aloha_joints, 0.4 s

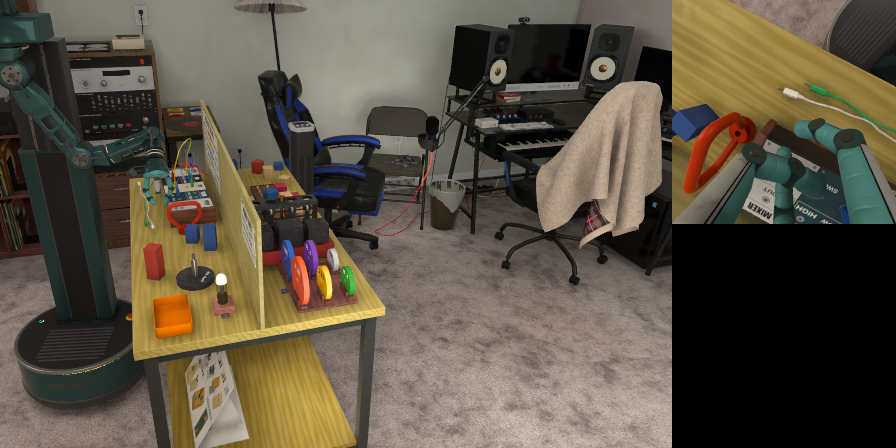R joints -98 21 88 -55 -102 -106, 140 427 919, 23 2 -97, -96 -13 -23, 32, tips 0 29 106, 19 11 153, -19 11 152. Torso joints 744. Base. Camera 2096 829 1792, -89 12 -45, 12 99 3
[-1.718, 0.374, 1.534, -0.961, -1.783, -1.843, 0.22, 0.000, 0.029, 0.106, 0.019, 0.011, 0.153, -0.019, 0.011, 0.152, 0.744, 0.000, 0.000, 0.000]

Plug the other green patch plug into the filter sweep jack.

[-1.782, 0.195, 1.572, -1.254, -1.697, -1.737, 0.21, 0.000, 0.029, 0.106, 0.019, 0.011, 0.153, -0.018, 0.011, 0.152, 0.744, 0.000, 0.000, 0.000]
